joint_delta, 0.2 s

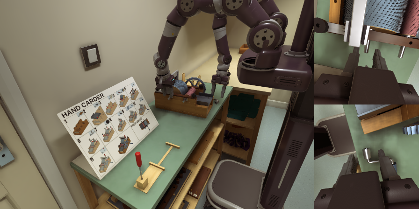R joints -12 37 56 102 -38 -24 -40, 275 -86 61, 2 26 -97, 100 -4 1, 50. L joints 8 42 35 77 37 32 -125, 481 174 139, 3 -31 -95, -100 -10 0, 32. Torso joints 820. Base. Camera -5 954 581, 52 -71 -48, -83 -56 -7

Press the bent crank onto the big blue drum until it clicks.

R507531513466511493486490 L500501499499499501501500 B500500500
